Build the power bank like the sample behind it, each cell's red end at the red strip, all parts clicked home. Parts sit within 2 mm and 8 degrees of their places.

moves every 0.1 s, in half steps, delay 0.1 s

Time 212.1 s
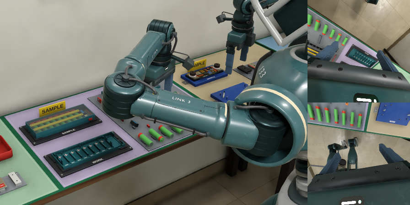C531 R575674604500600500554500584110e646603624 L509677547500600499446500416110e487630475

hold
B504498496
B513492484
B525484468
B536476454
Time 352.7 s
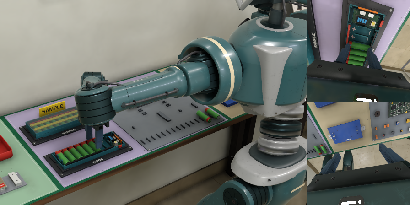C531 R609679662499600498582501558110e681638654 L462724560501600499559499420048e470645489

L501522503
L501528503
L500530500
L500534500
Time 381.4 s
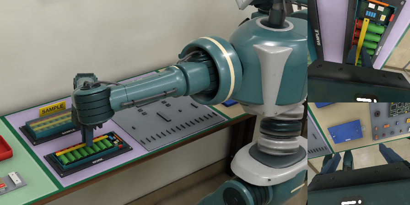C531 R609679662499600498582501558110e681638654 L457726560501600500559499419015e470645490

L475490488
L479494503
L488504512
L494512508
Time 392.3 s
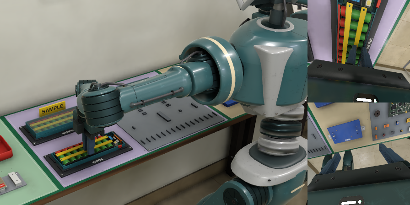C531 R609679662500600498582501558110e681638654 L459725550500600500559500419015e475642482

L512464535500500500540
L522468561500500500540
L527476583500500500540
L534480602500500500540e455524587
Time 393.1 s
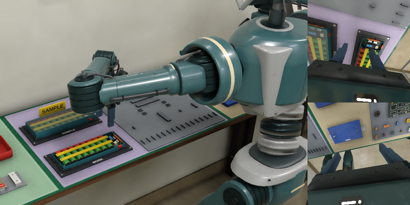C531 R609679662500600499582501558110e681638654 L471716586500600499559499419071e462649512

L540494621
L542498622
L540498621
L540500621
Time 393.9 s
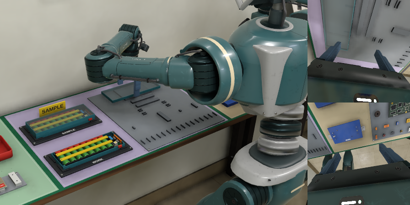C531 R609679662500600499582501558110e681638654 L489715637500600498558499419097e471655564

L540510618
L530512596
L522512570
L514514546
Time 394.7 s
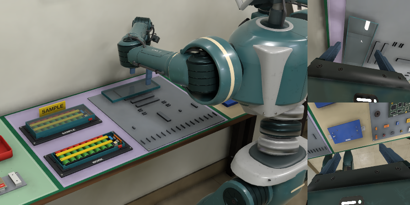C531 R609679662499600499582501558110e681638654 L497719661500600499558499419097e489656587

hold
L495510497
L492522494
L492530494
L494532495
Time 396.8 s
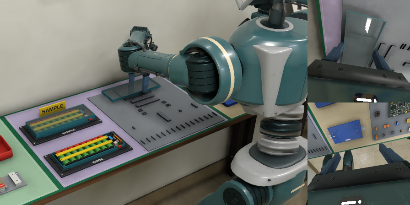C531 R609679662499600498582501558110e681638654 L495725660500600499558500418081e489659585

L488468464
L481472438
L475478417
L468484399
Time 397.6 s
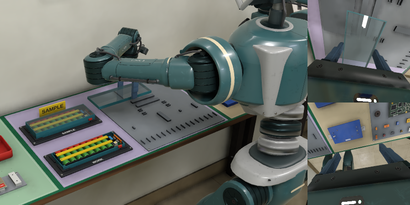C531 R609679662499600498582501558110e681638654 L484717623500600500558500418082e465655551

L462500378498498499500e472482381
L463500377
L463502377
L462504378
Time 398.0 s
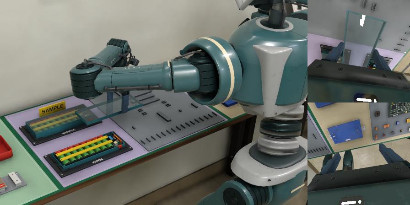C531 R609679662499600498582501558110e681638654 L477717601500600500558500419082e461652531

L461508380
L463510381
L465514386
L471514407
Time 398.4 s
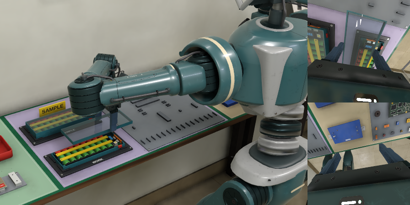C531 R609679662499600498582501558110e681638654 L468719573501600500558500419082e466647499

L478516430
L486518456
L491518472
L496510489
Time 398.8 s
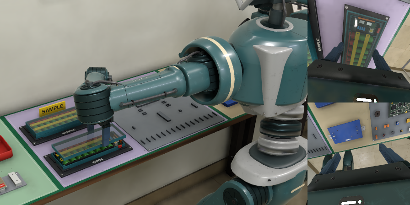C531 R609679662499600498582501558110e681638654 L465722562501600500558499419082e469645491

hold
L500500500
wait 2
L500506500
L500514500
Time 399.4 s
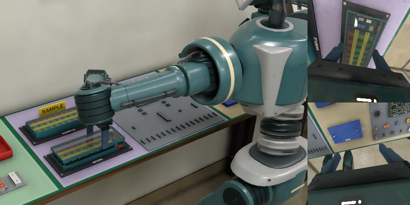C531 R609679662499600498582501558110e681638654 L464723561501600499558499419082e470645490

L500518500
L500514500
L500508500
hold
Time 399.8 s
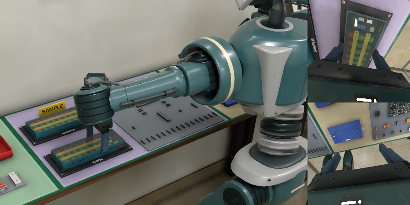C531 R609679662499600498582501558110e681638654 L464726561501600499558499419082e469646491

hold
L500502500501498498510
L500502500501498498508
L500502500500500500500
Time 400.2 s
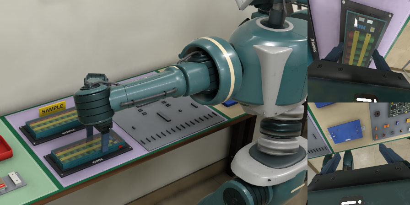C531 R609679662499600498582501558110e681638654 L464726561501600500559499419090e470646491

hold
L486492491
L462478473
L457476469500500500493
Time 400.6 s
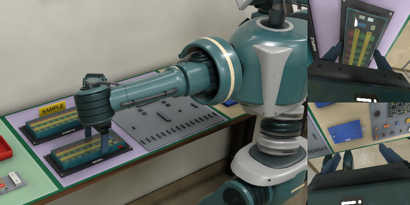C531 R609679662499600498582501558110e681638654 L461725559501600499559499419090e471645489

L477486483
L495496496500500500493
hold
L500500500500500500493
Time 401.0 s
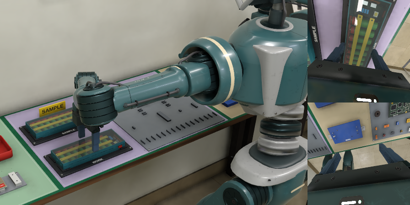C531 R609679662499600498582501558110e681638654 L458723557501600500559499419075e472644487

hold
L500500500500500500493
hold
L500500500500500500493
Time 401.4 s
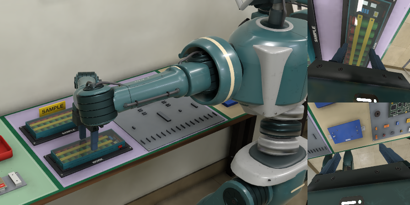C531 R609679662499600498582501558110e681638654 L458723557501600500559499419061e472644487

hold
L500500500500500500496
hold
L500506500
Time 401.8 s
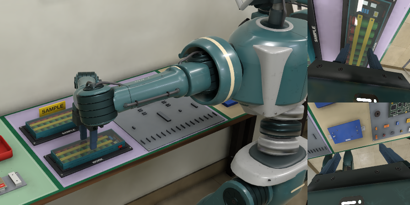C531 R609679662499600498582501558110e681638654 L458723557501600500559499419050e472644487

L500516500
L500526500
L500530500
L500534500
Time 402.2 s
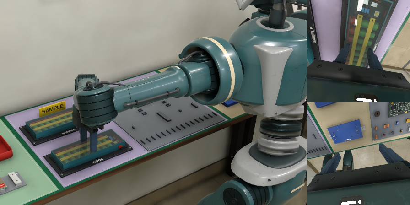C531 R610679662499600499581502558110e681638654 L458725557500600500559500419050e471644487

hold
hold
hold
L500510500
L500484500501500498530
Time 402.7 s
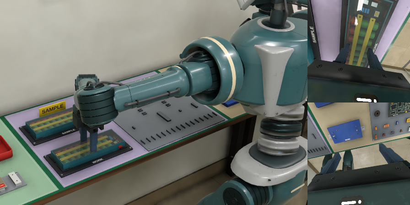C531 R610679662499600499582502558110e681638654 L458725557500600500559500419050e471644488

L504454497
L509430491
L516424479
L521430470
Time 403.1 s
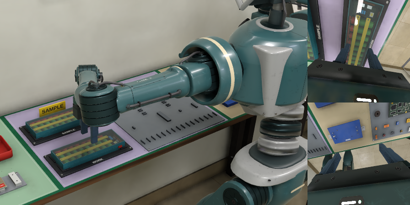C531 R609679662499600498582501558110e681638654 L459715556501600500558500419053e473642484

L522442466
L523460469
L513480482e513502482
Le504508495
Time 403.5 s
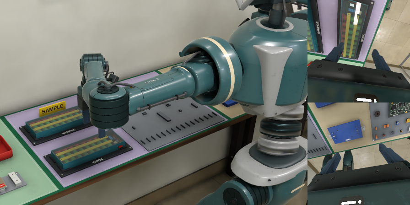C531 R609679662499600498582501558110e681638654 L464704549501600500559500419080e479638477

hold
hold
hold
hold
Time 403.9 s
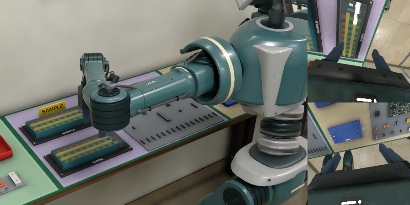C531 R609679662499600498582501558110e681638654 L464703549501600500558499419080e480639476

hold
hold
hold
hold
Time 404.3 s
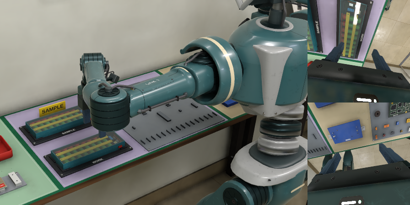C531 R609679662499600498582501558110e681638654 L464703549501600500558499419080e480639476

hold
hold
hold
hold
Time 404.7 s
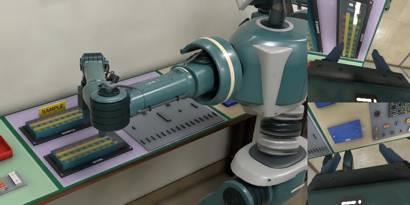C531 R609679662499600498582501558110e681638654 L464703549501600500558499419080e480639476

done
